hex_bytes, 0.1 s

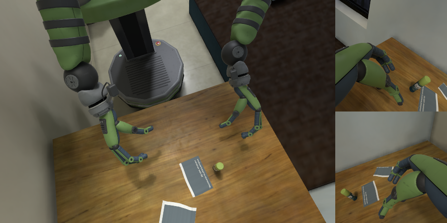R -119 528 114, 64 76 -8, -24 10 -97, 70, tips 15 -2 145, 23 83 144, 6 83 144. L 168 613 169, -39 64 -67, -89 -8 45, 64, tips 15 -2 145, 23 -80 144, 6 -80 144. Camera 720, -9 93 37, 100 10 0

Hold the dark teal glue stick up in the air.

8298298667B38587D966F80080080080080080080080080080C7F8890810863837757800800800800800800800800800
